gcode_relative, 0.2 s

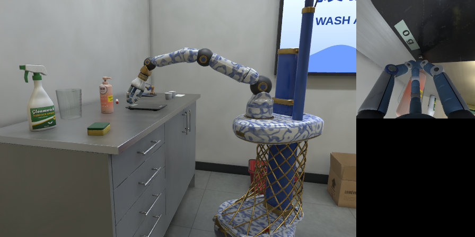R 631 -480 963, 45 -21 -87, 25 96 -11, 0, tips 0 -8 147, 6 3 148, -7 4 147. Camera 1112 963 1186, -48 -85 -22, -87 49 0

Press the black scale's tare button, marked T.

G91 G1 X1.7 Y-0.6 Z-11.5
